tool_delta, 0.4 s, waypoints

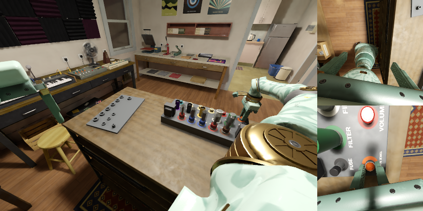R 513 460 537, 1 100 0, 31 0 95, 25. L -266 171 154, 0 100 0, 68 0 73, 110. Base. Head -47 35. Camera 545, 0 57 82, 100 0 0

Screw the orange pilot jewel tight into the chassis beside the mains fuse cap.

R500500501500500602492 L500500500 B500500500 E499500
